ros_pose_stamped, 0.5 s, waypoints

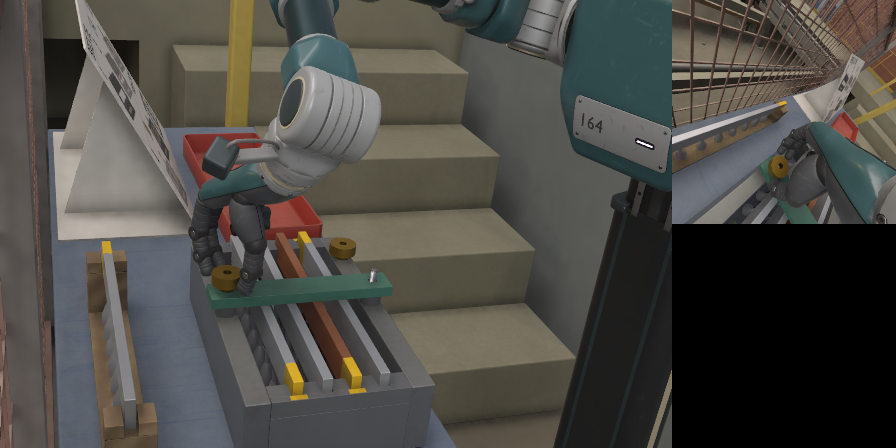R 569 -85 121, 1 1 -100, 14 -99 -1, 37, tips 15 21 124, 23 73 126, 6 72 125, -10 40 63, -21 39 58. Base. Camera 968 573 549, -57 -70 -43, -80 59 10
pose: {position: {x: 0.5691, y: -0.0851, z: 0.1215}, orientation: {x: -0.998, y: -0.069, z: -0.004, w: 0.005}}
gripper: {position: 0.0365}
thumb: {thumb_x: 0.0153, thumb_y: 0.0209, thumb_z: 0.1243}
index: {index_x: 0.0231, index_y: 0.0727, index_z: 0.1257}
middle: {middle_x: 0.0062, middle_y: 0.0722, middle_z: 0.1249}
ring: {ring_x: -0.0100, ring_y: 0.0404, ring_z: 0.0634}
little: {little_x: -0.0214, little_y: 0.0394, little_z: 0.0577}
base: {forward: 0.0000, left: 0.0000, turn_left: 0.000}

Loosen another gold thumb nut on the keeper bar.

pose: {position: {x: 0.5708, y: -0.0826, z: 0.1222}, orientation: {x: -0.865, y: 0.501, z: -0.002, w: 0.006}}
gripper: {position: 0.0363}
thumb: {thumb_x: 0.0155, thumb_y: 0.0206, thumb_z: 0.1244}
index: {index_x: 0.0229, index_y: 0.0730, index_z: 0.1256}
middle: {middle_x: 0.0062, middle_y: 0.0723, middle_z: 0.1249}
ring: {ring_x: -0.0100, ring_y: 0.0399, ring_z: 0.0655}
little: {little_x: -0.0214, little_y: 0.0394, little_z: 0.0597}
base: {forward: 0.0000, left: 0.0001, turn_left: 0.000}
